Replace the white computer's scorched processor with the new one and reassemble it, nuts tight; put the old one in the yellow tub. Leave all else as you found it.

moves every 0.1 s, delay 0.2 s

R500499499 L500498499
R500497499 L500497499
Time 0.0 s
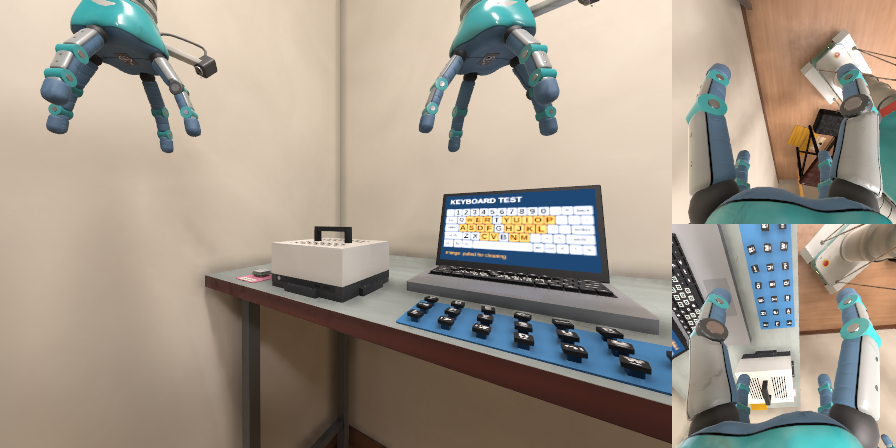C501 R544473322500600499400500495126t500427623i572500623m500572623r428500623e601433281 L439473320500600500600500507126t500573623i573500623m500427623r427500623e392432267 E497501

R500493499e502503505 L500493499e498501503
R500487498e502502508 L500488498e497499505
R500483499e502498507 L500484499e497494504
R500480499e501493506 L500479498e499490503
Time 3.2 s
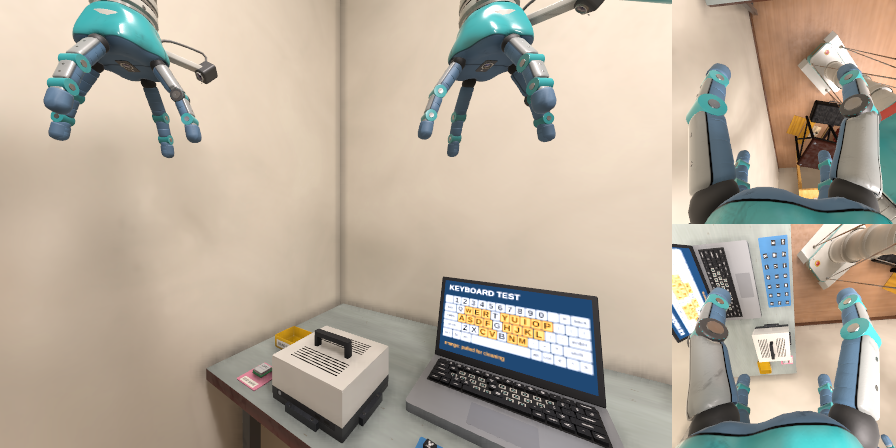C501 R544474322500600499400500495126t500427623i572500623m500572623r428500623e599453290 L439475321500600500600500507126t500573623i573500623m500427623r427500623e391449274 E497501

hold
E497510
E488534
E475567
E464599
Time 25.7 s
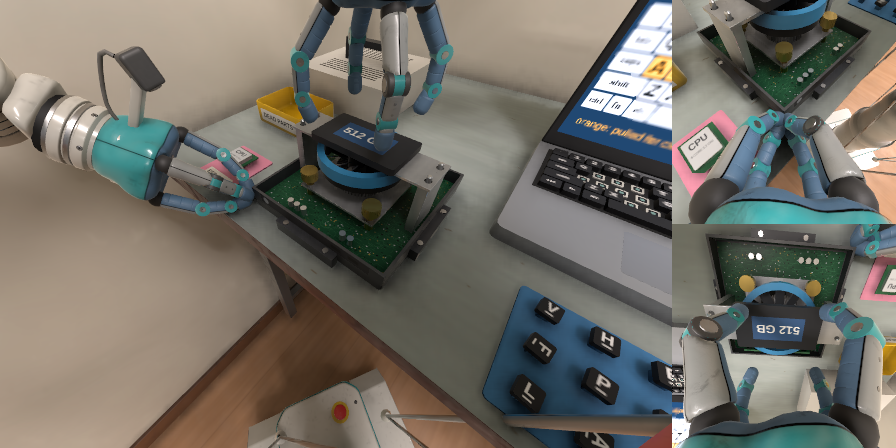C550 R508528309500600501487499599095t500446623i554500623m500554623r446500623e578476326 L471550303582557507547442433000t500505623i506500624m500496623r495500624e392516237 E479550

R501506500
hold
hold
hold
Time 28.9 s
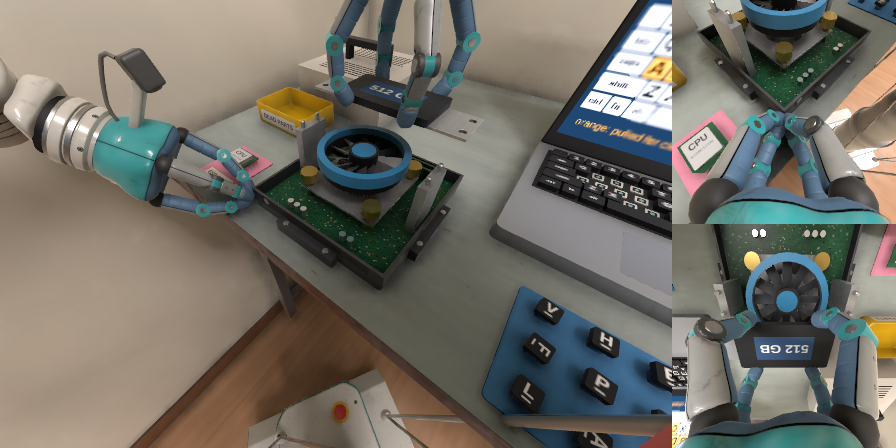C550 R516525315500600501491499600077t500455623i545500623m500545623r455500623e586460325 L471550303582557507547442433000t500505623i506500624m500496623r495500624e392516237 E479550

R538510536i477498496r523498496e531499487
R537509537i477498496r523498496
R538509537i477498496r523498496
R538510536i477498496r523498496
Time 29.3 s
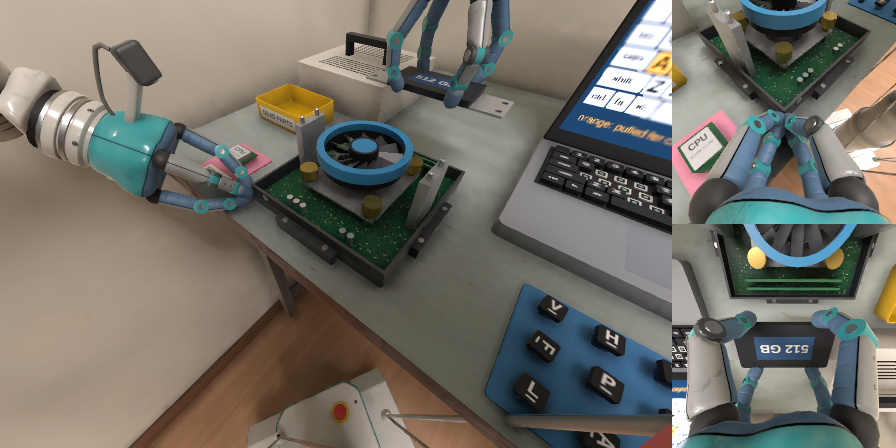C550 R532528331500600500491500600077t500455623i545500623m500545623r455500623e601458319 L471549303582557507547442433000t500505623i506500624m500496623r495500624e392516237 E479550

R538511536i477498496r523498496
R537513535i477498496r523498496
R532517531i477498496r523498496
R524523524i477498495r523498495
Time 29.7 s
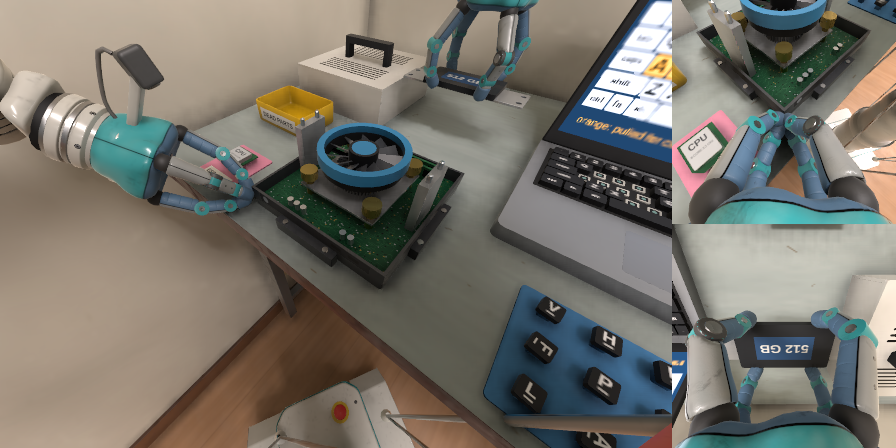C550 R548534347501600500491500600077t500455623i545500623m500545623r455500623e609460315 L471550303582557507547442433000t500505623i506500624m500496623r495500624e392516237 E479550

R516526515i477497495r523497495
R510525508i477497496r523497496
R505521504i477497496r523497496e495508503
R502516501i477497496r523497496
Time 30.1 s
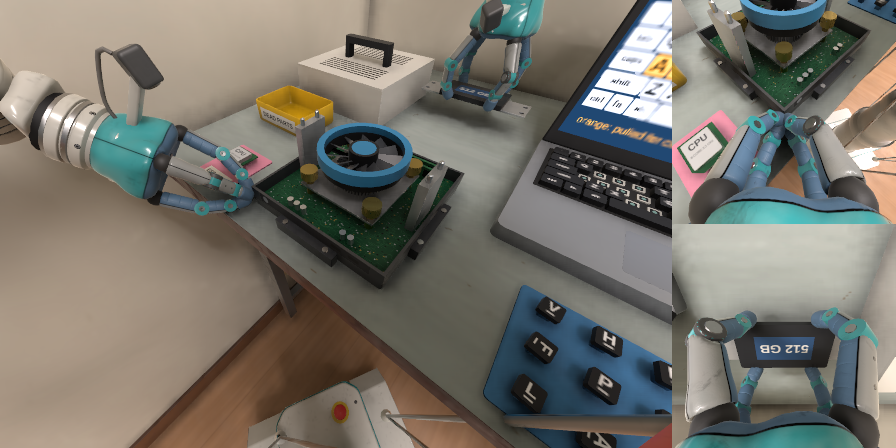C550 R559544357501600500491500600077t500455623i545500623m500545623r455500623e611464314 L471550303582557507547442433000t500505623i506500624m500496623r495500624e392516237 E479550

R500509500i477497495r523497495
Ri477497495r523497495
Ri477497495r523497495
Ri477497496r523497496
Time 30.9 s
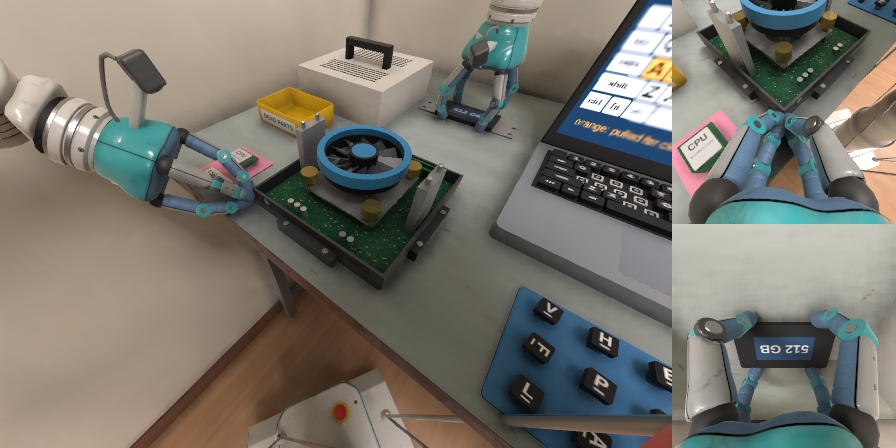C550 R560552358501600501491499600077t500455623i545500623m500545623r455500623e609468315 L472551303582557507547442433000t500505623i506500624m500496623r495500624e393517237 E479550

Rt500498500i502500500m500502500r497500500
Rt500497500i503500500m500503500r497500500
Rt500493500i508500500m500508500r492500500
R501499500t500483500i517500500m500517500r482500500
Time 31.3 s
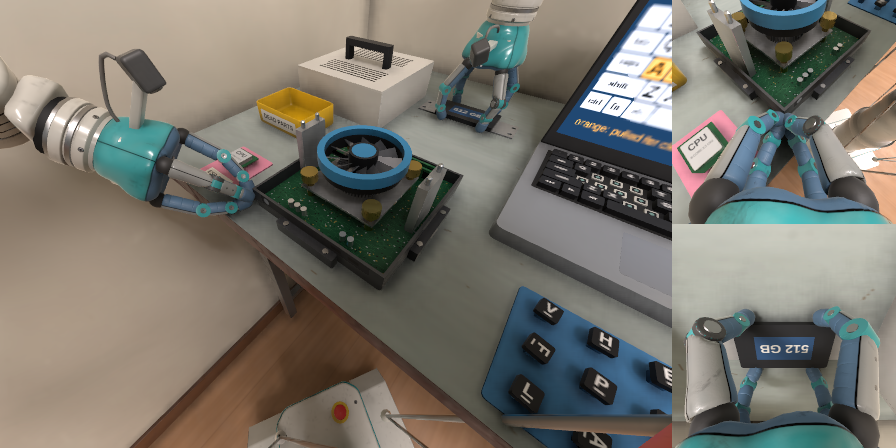C550 R560552358500600500491500600081t500452623i547500623m500547623r453500623e609468315 L472551303582557507547442433000t500505623i506500624m500496623r495500624e393517237 E479550

R501498500t500486500i514500500m500514500r479500500
R501494499t500492500i508500500m500508500r483500499
R500488499500501500500t500499500r497500500
R496483495t500501500r503500500
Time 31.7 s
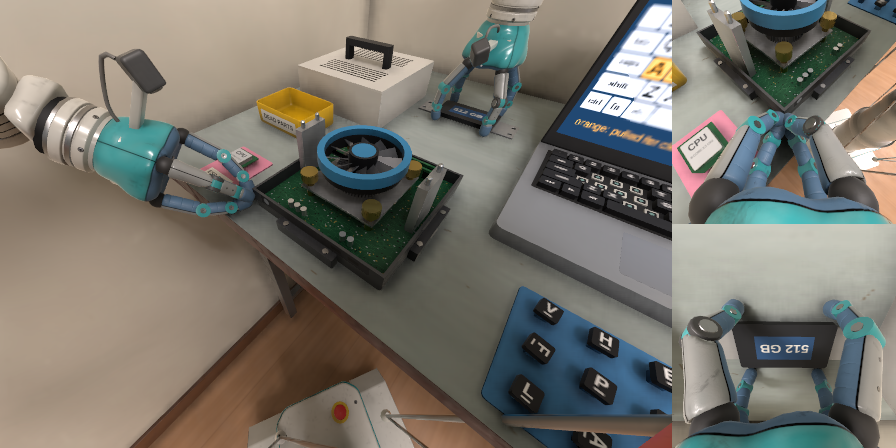C550 R560551358500600500491500600110t500438623i561500623m500561623r438500623e609468315 L472551303582557507547442433000t500505623i506500624m500496623r495500624e393517237 E479550

R490481490500501500500r505500500
R483481483500503501500
R476483475500504501500
R471485469500504500500
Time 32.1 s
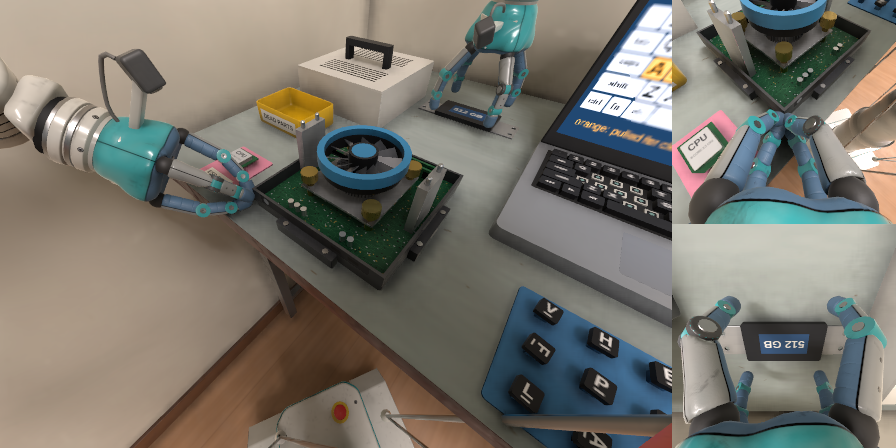C550 R557545356501600500492500600112t500437623i563500623m500563623r436500623e610465315 L471551303582557507547442433000t500505623i506500624m500496623r495500624e393517236 E479550

R466486465500505500500
R464486463500505500500e483496510
R463486462500506500500e478496512
R463487462499506500500e475498513
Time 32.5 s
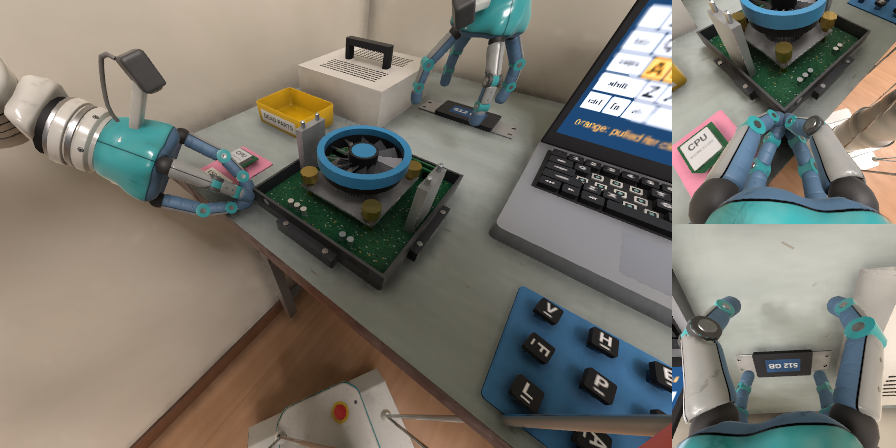C550 R544538343500600500499500600112t500437623i563500623m500563623r437500623e608463316 L471551303582557507547442433000t500505623i506500624m500496623r495500624e393517237 E479550

R463487462499506500500
R464487463499506500500
R464487463500506501500
R466491466500505501500
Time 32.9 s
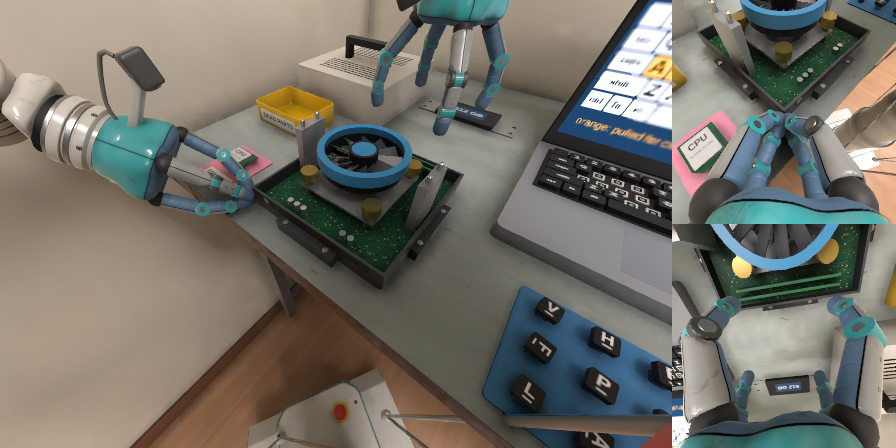C550 R527532326501600500508500600112t500437623i563500623m500563623r437500623e597461321 L471550303582557507547442433000t500505623i506500624m500496623r495500624e393516237 E479550

R471497470500504500500
R478505477499503500500
R487513486
R495517493500501501500
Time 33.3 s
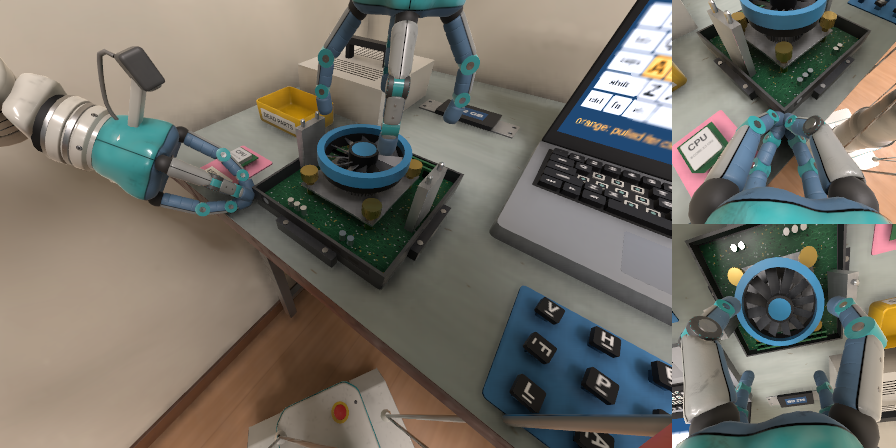C550 R512529311500600501515499599112t500437623i563500623m500563623r437500623e581463326 L472550303582557507547442433000t500505623i506500624m500496623r495500624e393516237 E479550

R499515498
R501510500
R502504500
hold
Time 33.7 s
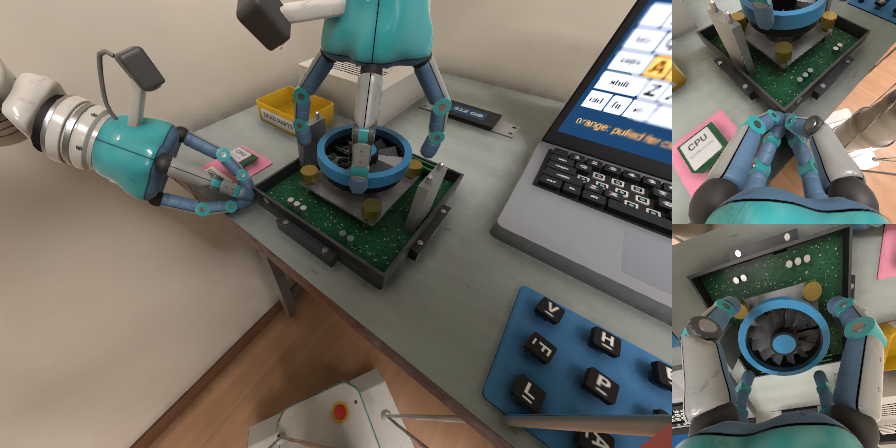C550 R507535307500600500517500599112t500437623i563500623m500563623r437500623e575468327 L471550303582557507547442433000t500505623i506500624m500496623r495500624e393516237 E479550

hold
hold
R501499501t500507500i492500500m500492500r509500500
Rt500511500i489500500m500489500r513500500
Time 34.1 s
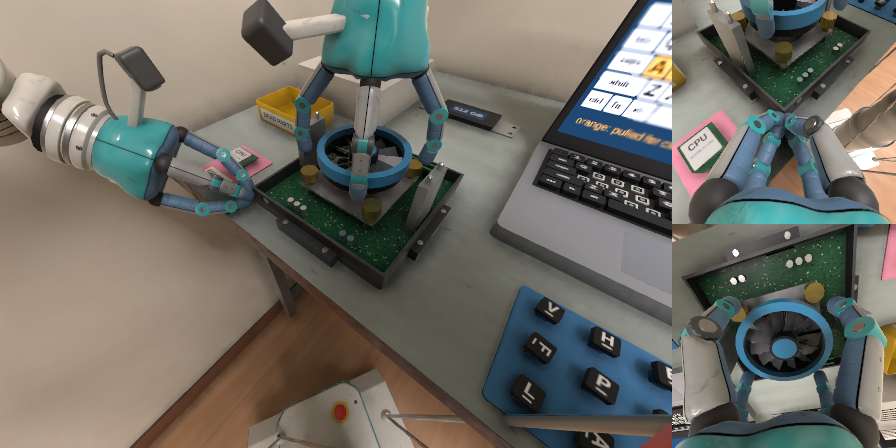C550 R508537307500600500517500599112t500437623i563500623m500563623r437500623e576469327 L472550303582557507547442433000t500505623i506500624m500496623r495500624e393516237 E479550

Rt500510500i489500500m500489500r512500500
Rt500507500i496500500m500496500r505500500
Rt500494500i499500500m500499500
Rt500498500i493500500m500493500r508500500
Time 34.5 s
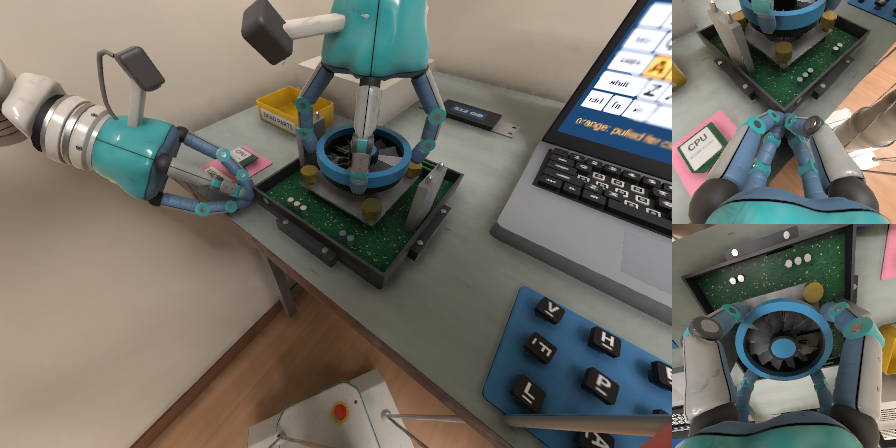C550 R508537307500600500517500599095t500446623i555500623m500554623r447500623e576469327 L472550303582557507547442433000t500505623i506500624m500496623r495500624e393516237 E479550

Rt500503501i487500500m500487500r514500500
Rt500508501i484500500m500485500r516500500
hold
Rt500505500r516500500
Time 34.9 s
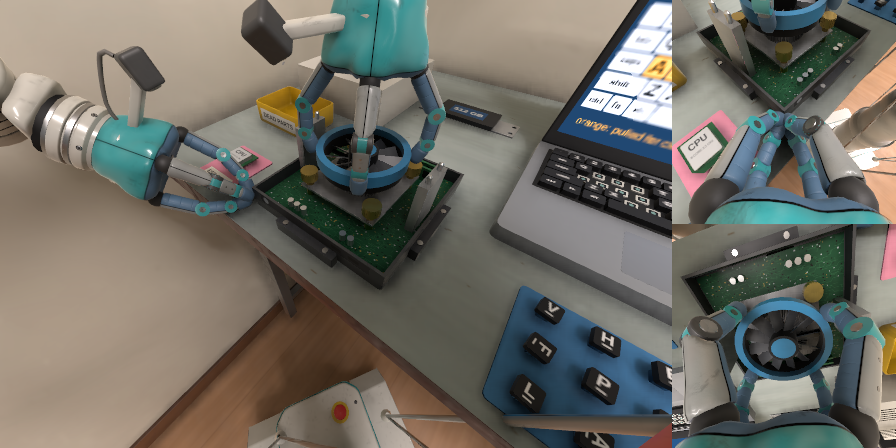C550 R508537307500600500517500599094t500444624i554500623m500552623r448500623e576469327 L472550303582557507547442433000t500505623i506500624m500496623r495500624e393516237 E479550

R501495500
R501489500
R502483502
R504479506e505483500
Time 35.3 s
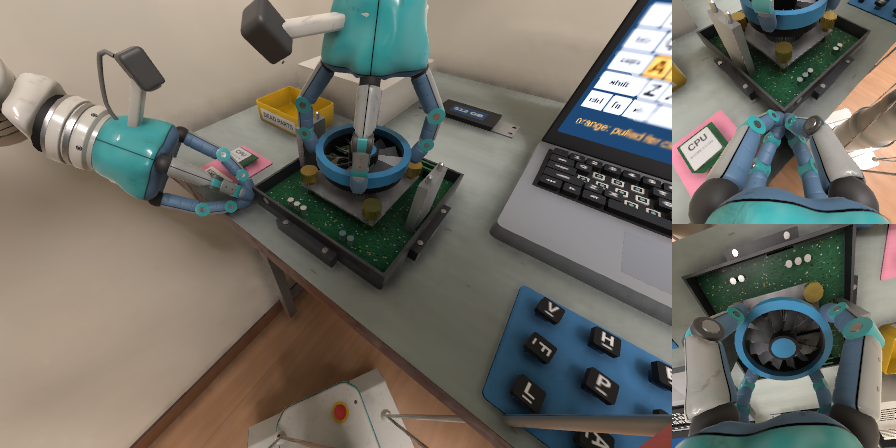C550 R507536307500600500517500599093t500445624i554500623m500552623r448500623e576468327 L472550303582557507547442433000t500505623i506500624m500496623r495500624e393516237 E479550

R507478515500499500500
R510481526500498500500
R513485536500497500500
R516490544500496500500
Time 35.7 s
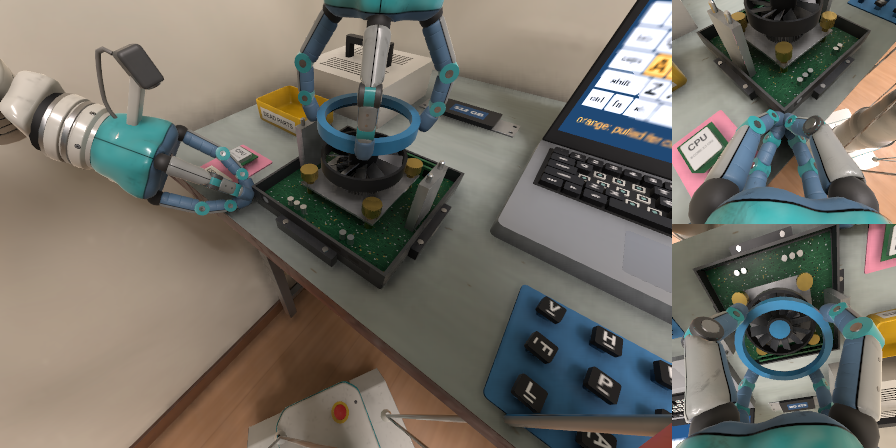C550 R509527311500600501516500599093t500445624i554500623m500552623r448500623e578462327 L472550303582557507547442433000t500505623i506500624m500496623r495500624e393516237 E479550

R517494549500495500500
R517496550500495500500
R518496551500495500500
R518496550500495500500
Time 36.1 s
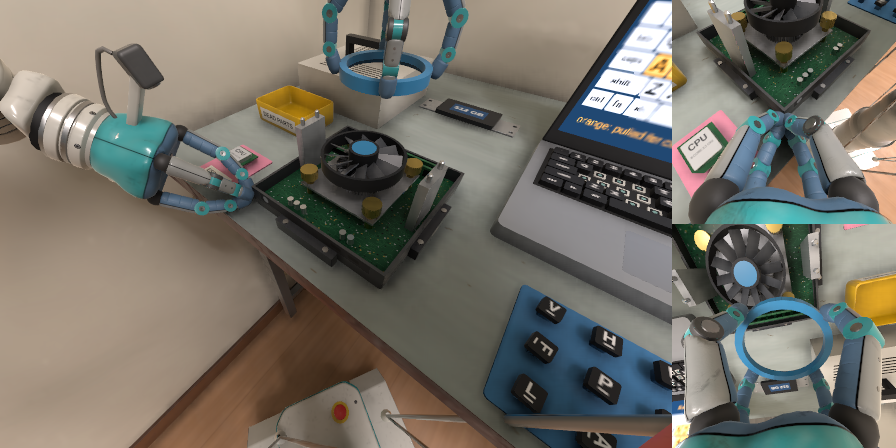C550 R515523329500600500511500599093t500445624i554500623m500552623r448500623e586459325 L471550303582557507547442433000t500505623i506500624m500496623r495500624e392516237 E479550

R518495550501495500500
R518495550501495500500i484501500e497499501
R518496550500495500500i484501500e492498502
R518496550500495500500i484501500r516501499
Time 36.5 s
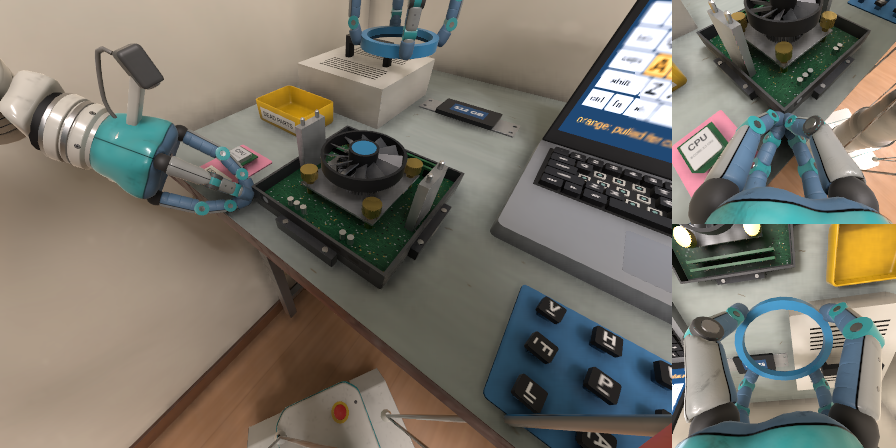C550 R522521351500600500503500600093t500445624i554500623m500552623r448500623e588459324 L471550303582557507547442433000t500505623i506500624m500496623r495500624e392516237 E479550

R517498549501495500500i484501500r516501499
R516502547501495500500i484501500r516501499
R514510540501496500500i484501500r515501499
R511518528i484501500r515501499
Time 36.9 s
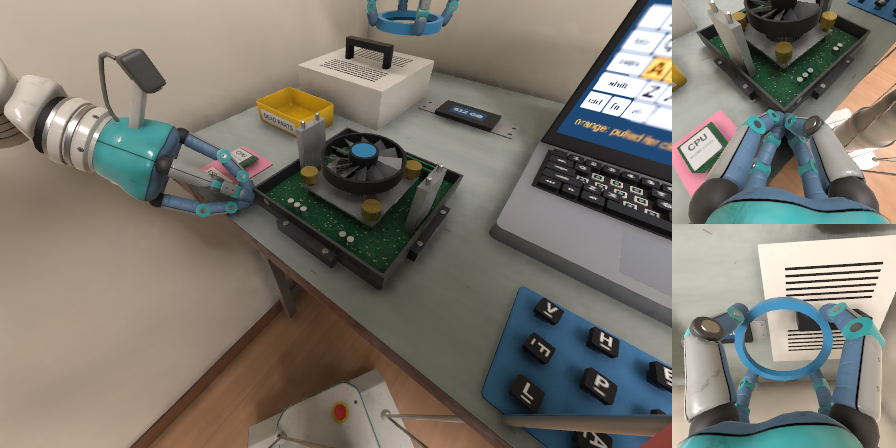C550 R530521373500600500496500600093t500445624i554500623m500552623r448500623e583460325 L472550303582557507547442433000t500505623i506500624m500496623r495500624e393517236 E479550

R507523517501499500500i484501500r515501499
R504525508i484501500r515501499
R502522503500499500500i484501500r515501499
R502516500i484501500r515501499
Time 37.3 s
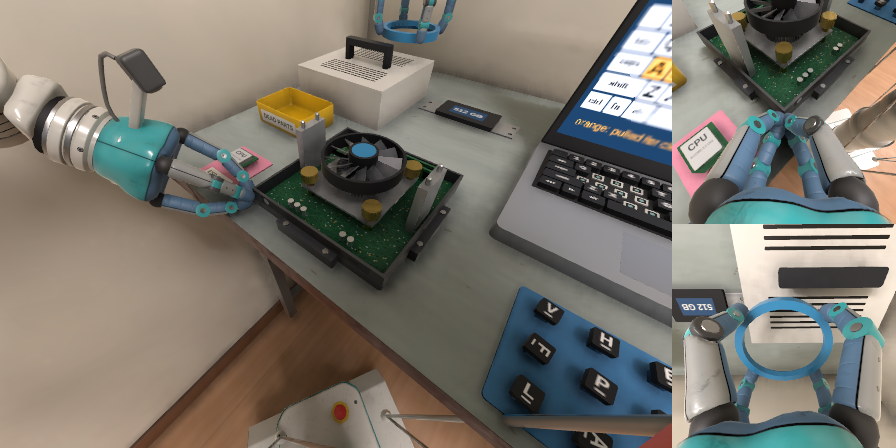C550 R534528385500600500492500600093t500445624i554500623m500552623r448500623e575466327 L472550303582557507547442433000t500505623i506500624m500496623r495500624e393517236 E479550

R501509500i484501500r515501499
R501503500i484501500r515501499
Ri484501500r516501499
Ri484501500r515501500
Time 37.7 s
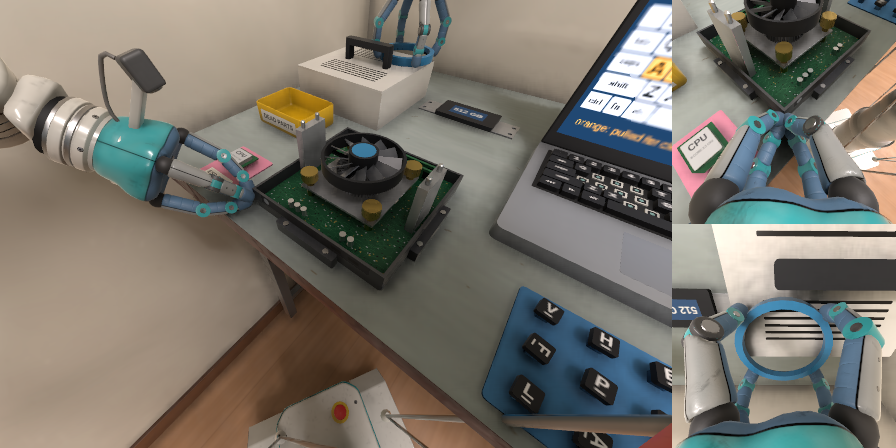C550 R534536386500600500491500600093t500445624i554500623m500552623r448500623e573470327 L472550303582557507547442433000t500505623i506500624m500496623r495500624e393517236 E479550

R502500500i484501500r515501500
Rt500503500i492501500m500493500r508501500
R502499500t500499500i500500501m500500501r501500500
Rt500498500i502500500m500502500r499500500
Rt500497500i503500500m500502500r497500500
Rt500496500i503500500m500503500r496500500
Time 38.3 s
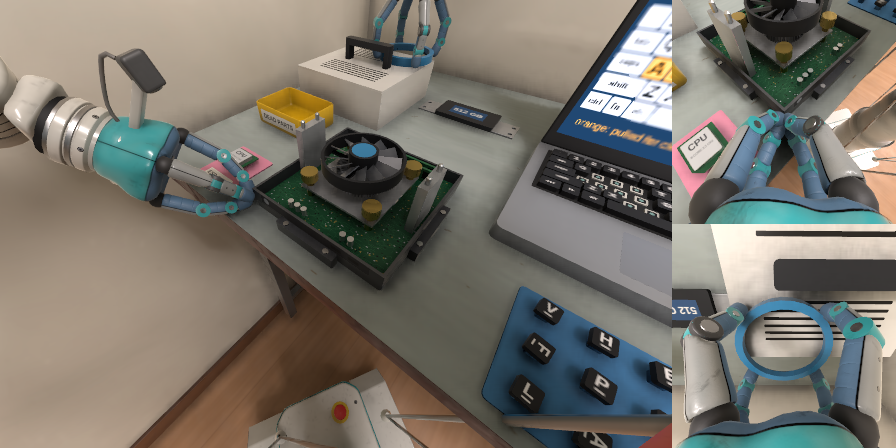C550 R534536386500600500491500600096t500444624i556500623m500554624r447500623e573470327 L472550303582557507547442433000t500505623i506500624m500496623r495500624e393517237 E479550

Rt500495500i506500500m500507500r492500500
R501498500i504500500
R501497500r496500500
R501493501
R502489500
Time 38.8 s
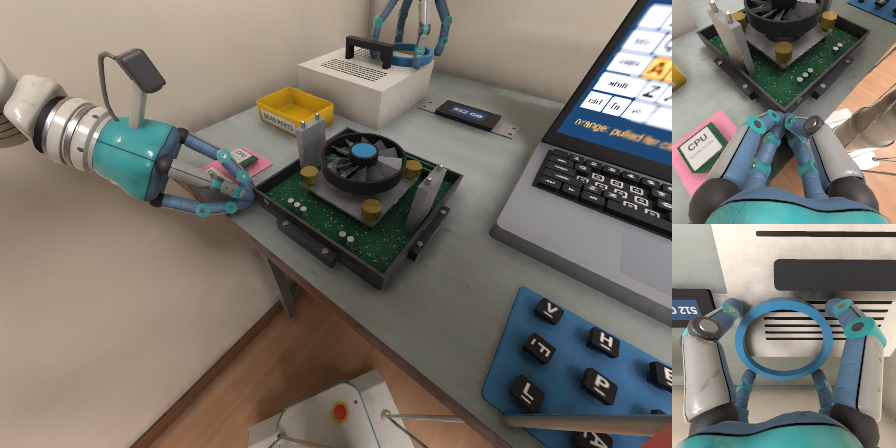C550 R534535386500600500491500600107t500439624i561500623m500560624r439500623e573470327 L472550303582557507547442433000t500505623i506500624m500496623r495500624e393517236 E479550

R501483499
R501477496500501500500
R498475489e513483498
R495477480500502501500
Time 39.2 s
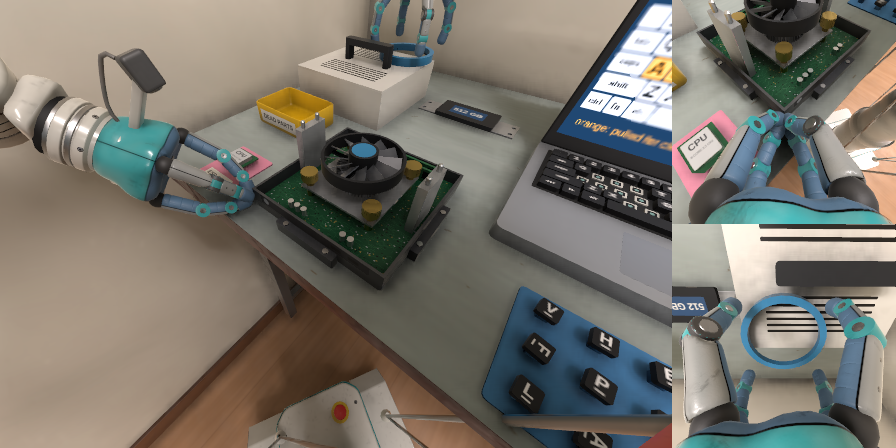C550 R534530386500600500491500600108t500439624i561500623m500561624r439500623e574468327 L471550303582557507547442433000t500505623i506500624m500496623r495500624e393517236 E479550

R492484469500503501500
R488491459500503500500
R486498453499504500500
R485502450499505500500
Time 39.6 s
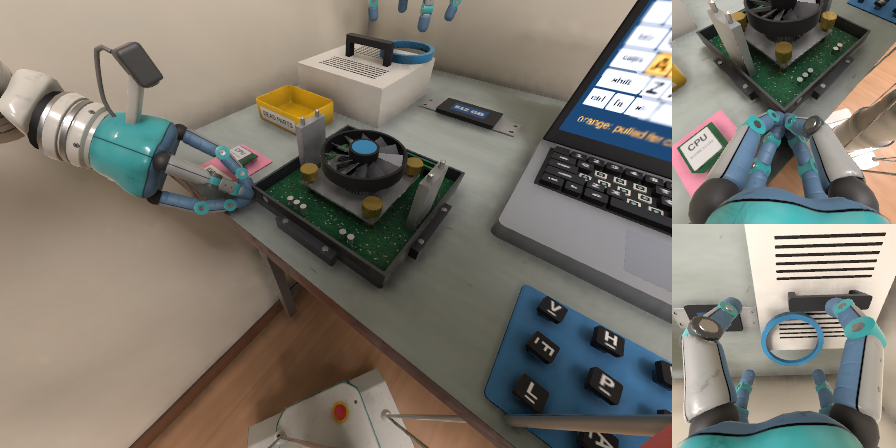C550 R530520375500600501495499600108t500439624i561500623m500561624r439500623e582461326 L472549303582557507547442433000t500505623i506500624m500496623r495500624e392516237 E479550

R485503449499505500500
R485503449499505501500
R485502450499505501500e503496499
R485502450500505500500
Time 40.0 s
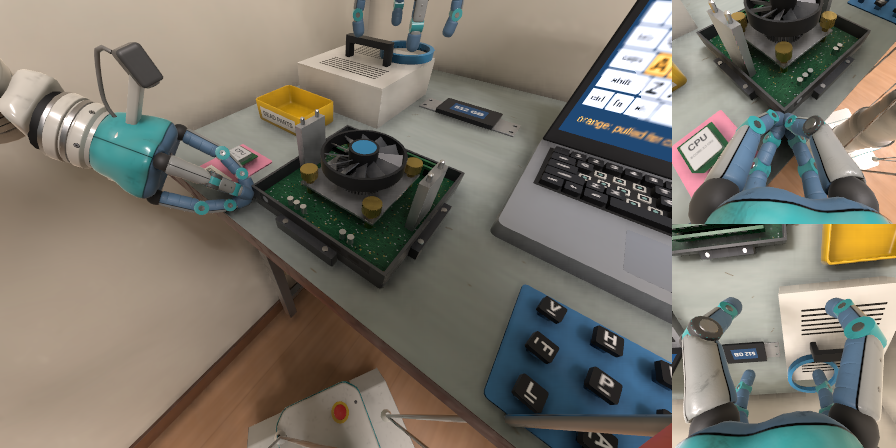C550 R523521353500600500502500600108t500439624i561500623m500561624r439500623e588459324 L472550303582557507547442433000t500505623i506500624m500496623r495500624e392516237 E479550

R484502450500505500500
R485504449499505500500
R485504451499505500500
R486506452499504500500
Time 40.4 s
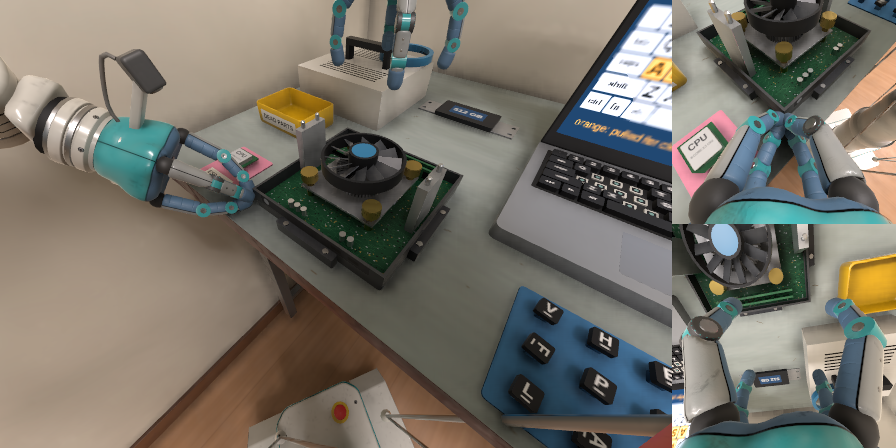C550 R516524331500600501509499600108t500439624i561500623m500561624r439500623e587459325 L472551303582557507547442433000t500505623i506500624m500496623r495500624e393517237 E479550

R488511458499504501500
R491518467500503501500
R494523478500502500500e484514502
R498524490e491513501
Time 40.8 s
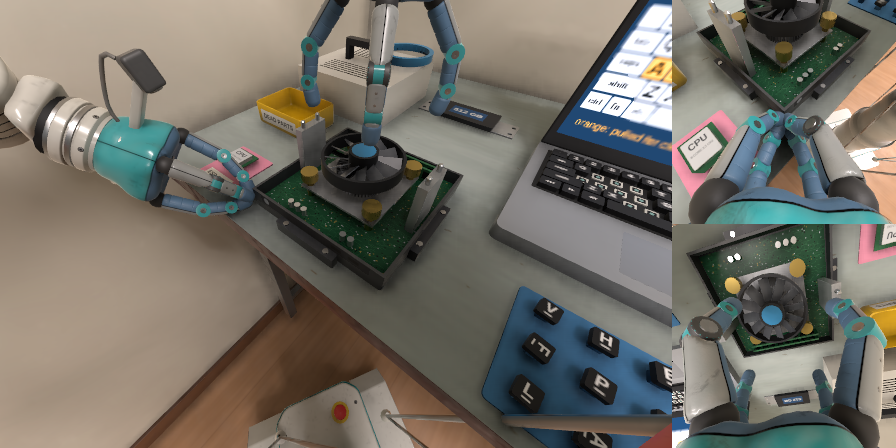C550 R509528312500600500515500599108t500439624i561500623m500561624r439500623e580462326 L472550303582557507547442433000t500505623i506500624m500496623r495500624e393517237 E479550

R500521497
R501516499
R501509500
R502503501
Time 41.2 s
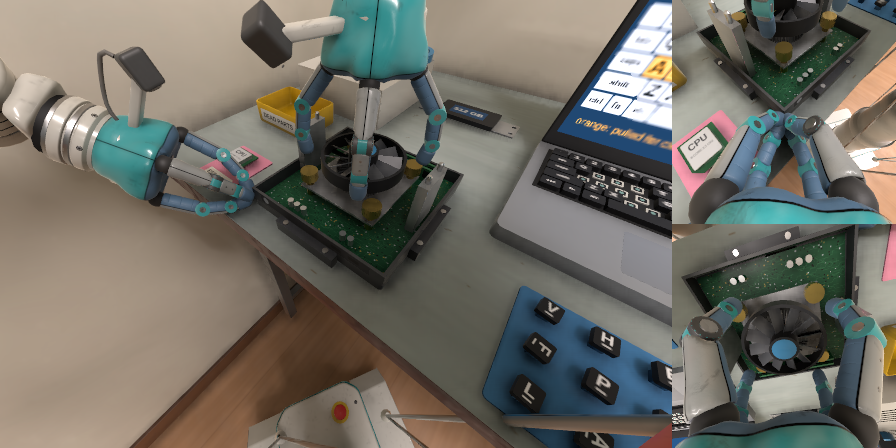C550 R507538307500600500517500599108t500439624i561500623m500561624r439500623e575468327 L471550303582557507547442433000t500505623i506500624m500496623r495500624e393516237 E479550

hold
hold
R501499500
Rt500509500i492500500m500493500r508500500
Rt500513500i489500500m500489500r512500500
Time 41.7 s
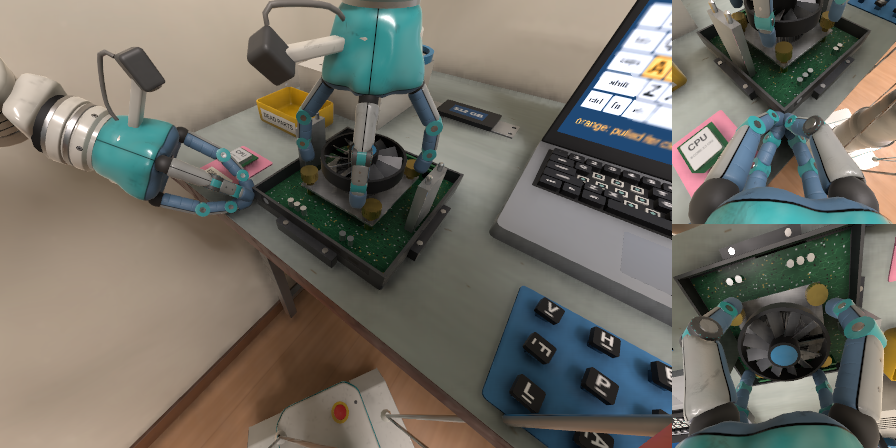C550 R508539307500600500517500599108t500439624i561500623m500561624r439500623e575470327 L472550303582557507547442433000t500505623i506500624m500496623r495500624e393516237 E479550

Ri489500500m500489500r512500500
Ri489500500m500490500r511500500
Rt500494500i495500500m500496500r501500500
Rt500501500i488500499m500488499r513500499
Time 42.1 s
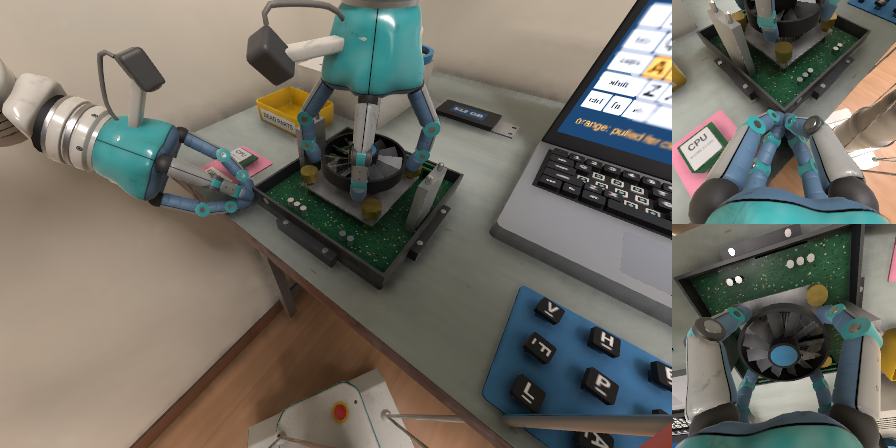C550 R508539307500600500517500599088t500449624i551500623m500551624r449500623e575470327 L472550303582557507547442433000t500505623i506500624m500496623r495500624e393516237 E479550

Rt500521497i463500491m500463491r538500491
Rt500540490i444500475m500445475r556500475
Rt500541487i441500469m500442470r559500469
Rr559500469
R501497500
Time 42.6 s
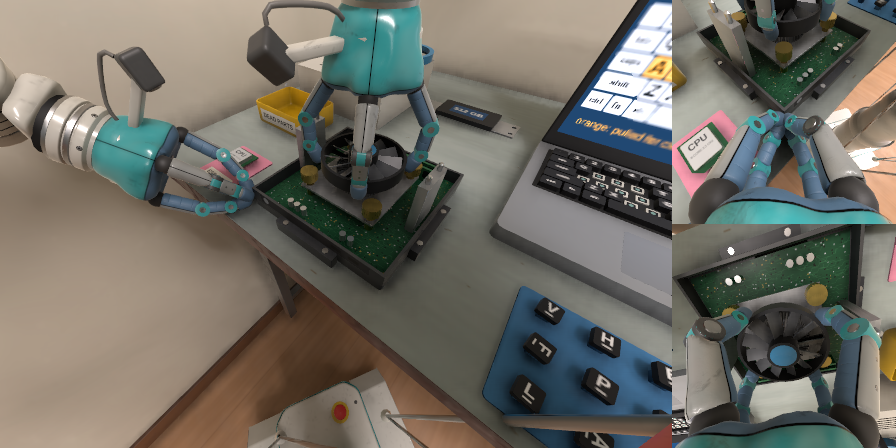C550 R508540307500600500516500599083t500451623i548500623m500548623r452500623e575470327 L472550303582557507547442433000t500505623i506500624m500496623r495500624e393516236 E479550

R501495500
R501493500500501501500
R501491500
R502491500
R502494500
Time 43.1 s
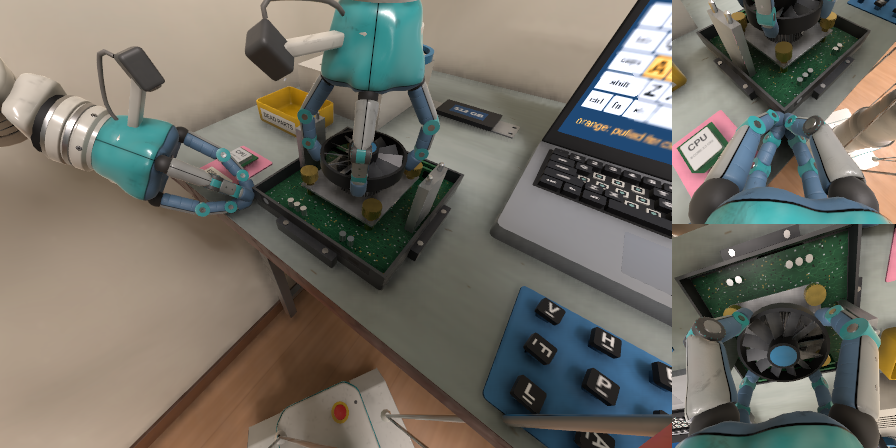C550 R507538307500600500517500599083t500451623i548500623m500548623r452500623e575469327 L472550303582557507547442433000t500505623i506500624m500496623r495500624e393516236 E479550

R502494500
R501494500
R501495500
hold
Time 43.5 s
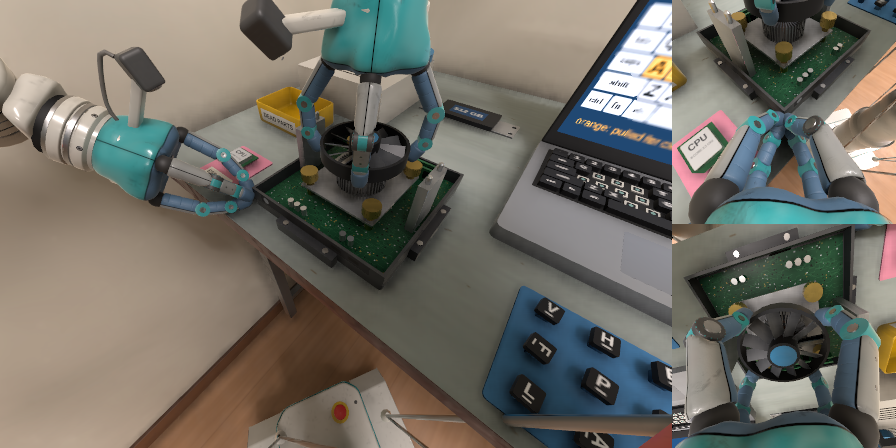C550 R508536307500600500517500599083t500451623i548500623m500548623r452500623e576468327 L472550303582557507547442433000t500505623i506500624m500496623r495500624e393516237 E479550

hold
hold
R502493502 L503496500t500467467i458500448m500540449r542500447
R502487504500499500500 L497491498t500481484i471500474m500527475r529500474
R502485511500498500500 L488484495t500501497i497500495m500501496r503500495
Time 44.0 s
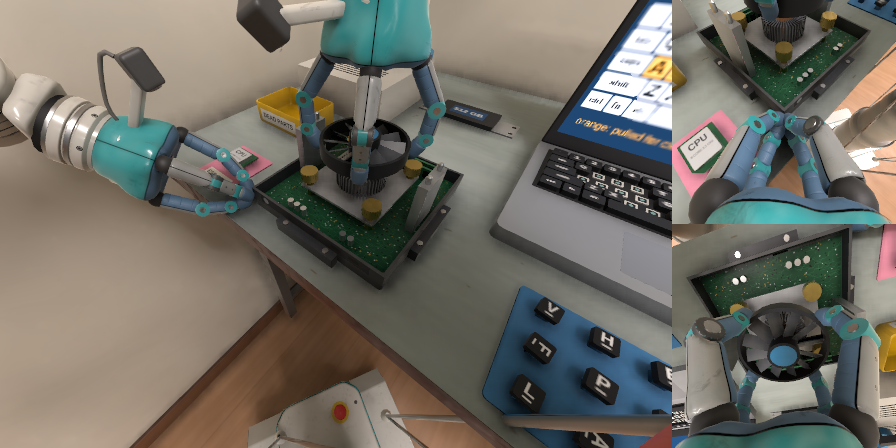C550 R507535307500600500517500599083t500451623i548500623m500548623r452500623e576467327 L472550303582557507547442433000t500505623i506500624m500496623r495500624e393517237 E479550

R502486519500497500500 L479482490t500509500i508500499m500490500r492500499
R504490530500496500500 L478484485t500508501i507500500
R505495539500495500500 L481486481
R506498546500493500500 L485489482
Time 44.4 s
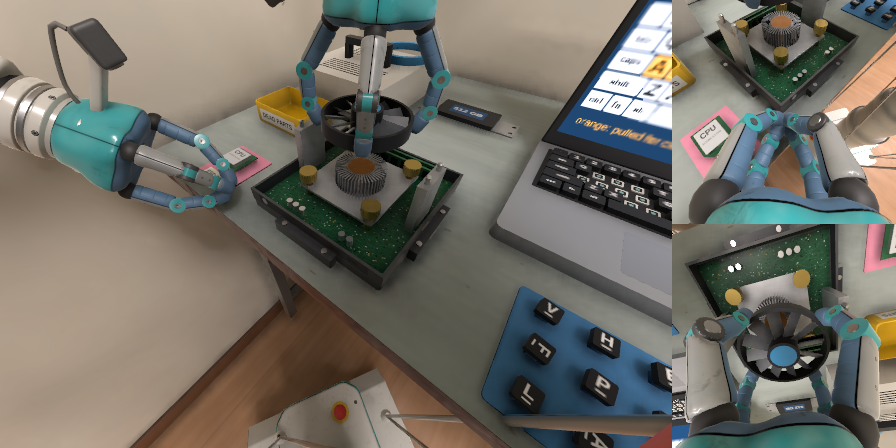C550 R508530312500600500515500599083t500451623i548500623m500548623r452500623e578464326 L466545301582557508547442433001t500508622i509500622m500493622r492500623e388514234 E479550

R505499550501491500500 L489492486
R506500551501491500500e500498500 L494495492
R506500550500492500500i442501470r559501469
R505501545501493500500i442501470r558501469
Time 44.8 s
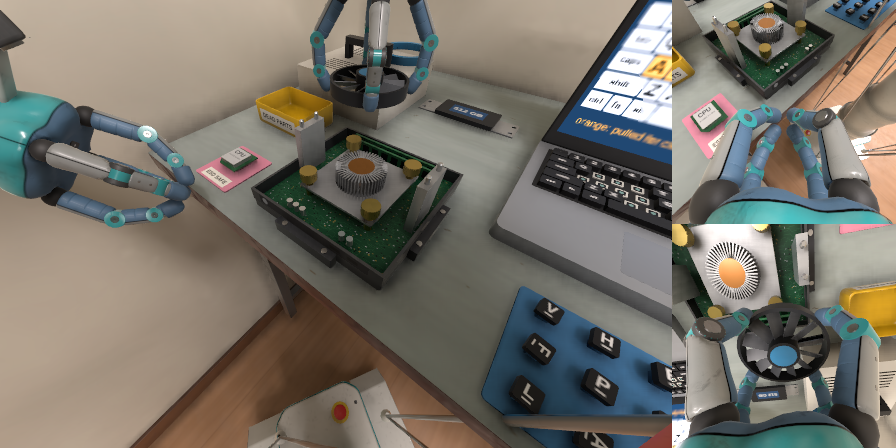C550 R510529332500600500504500600083t500451623i548500623m500548623r452500623e581463326 L460541294582557508547442433014t500513623i513500623m500486623r487500623e381512227 E479550

R505504538501494500500i442501470r558501469
R504507529501495500500i442501470r558501469
R503510520i442501470r558501469
R501512509500499500500i442502470r558502469
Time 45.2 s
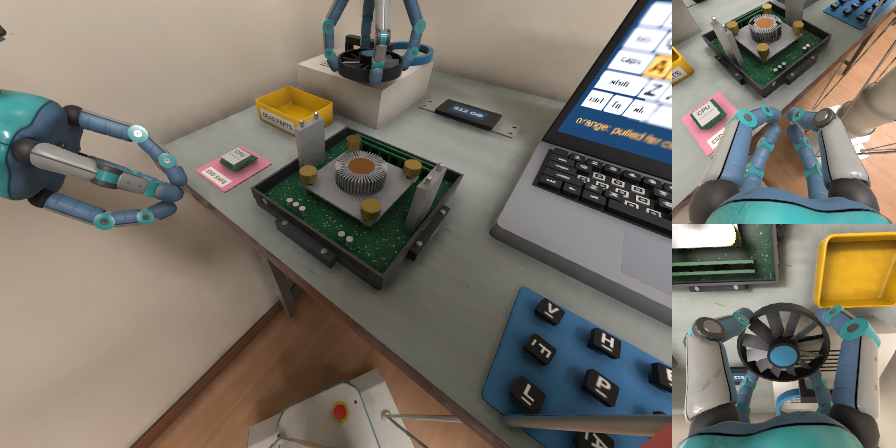C550 R513530352500600500494500600083t500451623i548500623m500548623r452500623e579464326 L459540293582557507547442433014t500514623i513500623m500486623r486500623e381512226 E479550

R500510502i442502470r558502469
R500505499i442502470r558502469
R500501499501500500500i442502470r558502469
Ri442502470r558502470
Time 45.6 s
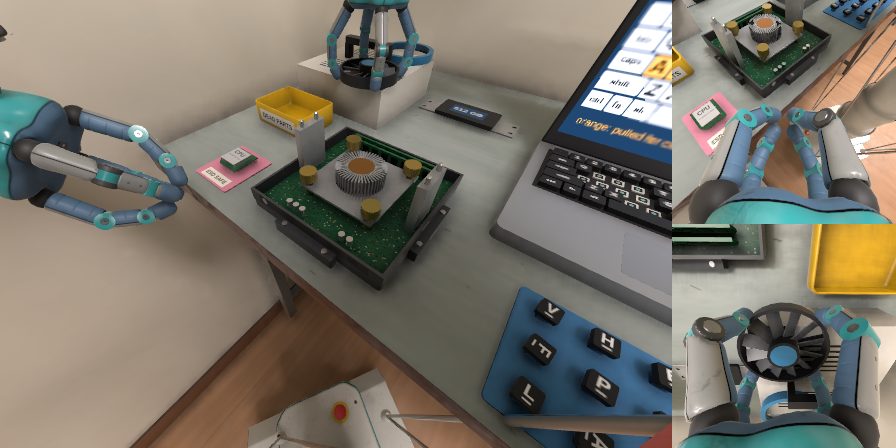C550 R513535358500600499491501600083t500451623i548500623m500548623r452500623e577467326 L459540293582557507547442433014t500514623i513500623m500486623r486500623e381512226 E479550

Ri442502470r558502470
Rt500531493i452502482m500452482r548502482
R500500499t500511499i482501498m500482498r518501498
R501499499t500499500i501500500m500501500r499500500
R501499499t500498500i502500500m500502500r498500500
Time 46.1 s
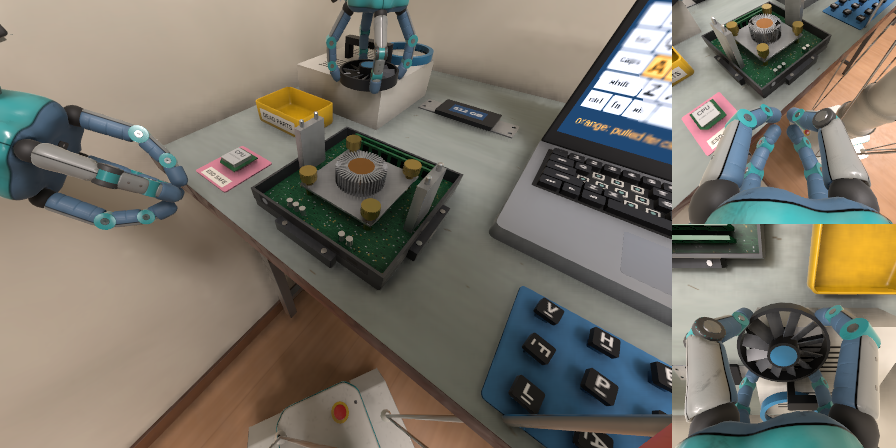C550 R513536358500600500491500600084t500451623i549500623m500548623r451500623e576467326 L459540293582557507547442433014t500514623i513500623m500486623r486500623e381512226 E479550

Rt500497500i503500500m500503500r497500500
Rt500497500i503500500m500503500r496500500
Rt500493500i507500500m500508500r492500500
R501498499t500495500i506500500m500506500r491500500
R501496499i504500500r491500500
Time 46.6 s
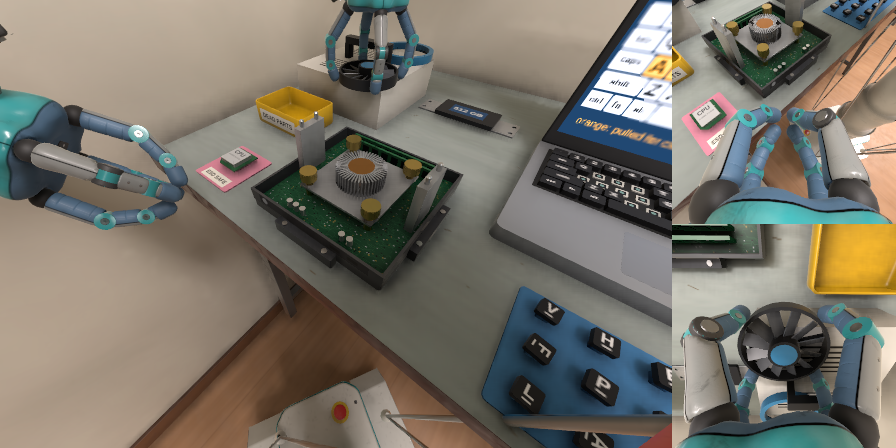C550 R513536358500600500491500600091t500447623i552500623m500552623r449500623e577467326 L459540293582557507547442433014t500514623i513500623m500486623r486500623e381512226 E479550

R500493499r496500500
R500491499r501500500
R500490499
R500490499
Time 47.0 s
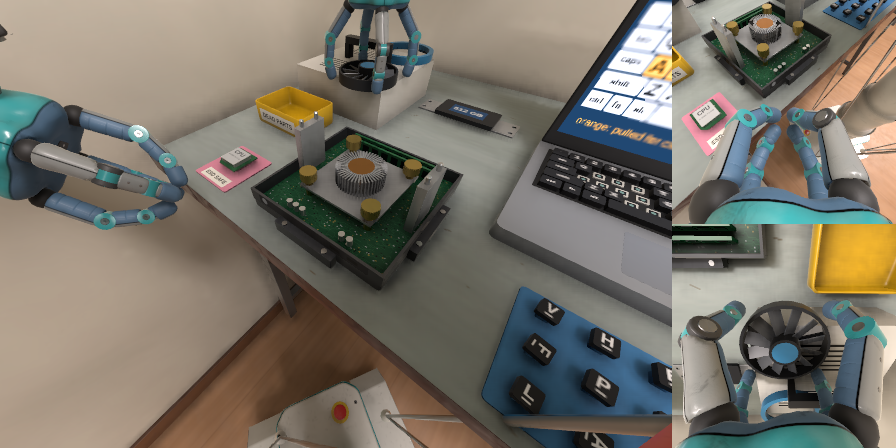C550 R514535358500600500491500600101t500442623i558500623m500557623r440500623e577467326 L459540293582557507547442433014t500514623i513500623m500486623r486500623e381512226 E479550

hold
R500497500
hold
hold
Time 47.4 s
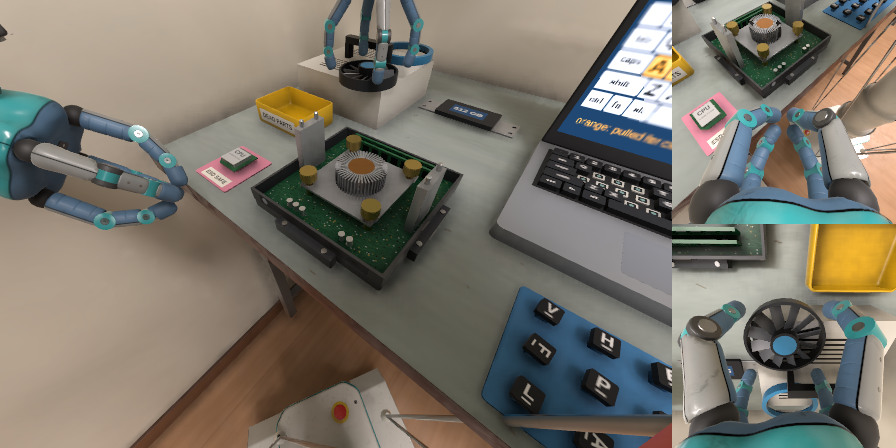C550 R513532357500600500491500600101t500442623i558500623m500557623r442500623e577465326 L459540293582557507547442433014t500514623i513500623m500486623r486500623e381512226 E479550

hold
hold
R500498498
R499498498
hold
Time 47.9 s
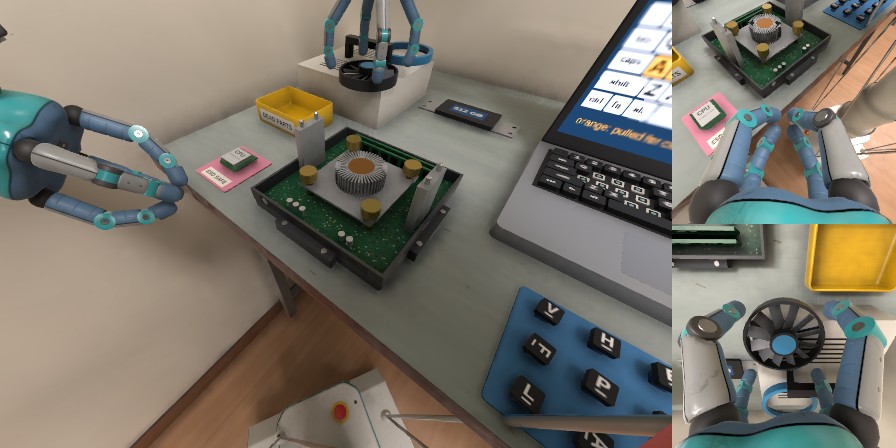C550 R513531358500600500491500600101t500442623i558500623m500557623r442500623e577465326 L459540293582557507547442433014t500514623i513500623m500486623r486500623e381512226 E479550

hold
hold
R500493495500503500500t500508500i491500500m500491500r509500500
R499488490500506500500t500512500i488500500m500488500r513500500
R497488483500510500500i488500500m500488500r513500500
